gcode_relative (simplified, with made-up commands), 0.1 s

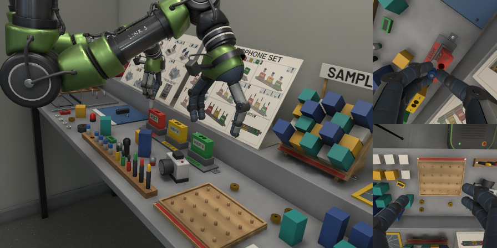R 329 -398 272, 0 0 -100, -10 99 0, 83, tips 0 -50 145, 12 50 147, -12 50 147. L 524 154 154, -5 -2 -100, 90 43 -5, 2, tips 0 9 145, 12 -11 146, -12 -9 146. Base. Camera -111 -848 501, 59 73 -36, 79 -60 8

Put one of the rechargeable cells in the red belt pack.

T1 G91 G1 X0.0 Y0.0 Z0.0 A0.0 B0.0 C0.0 S83.3
T2 G91 G1 X1.8 Y-0.1 Z-1.4 A0.0 B0.0 C0.0 S0.0
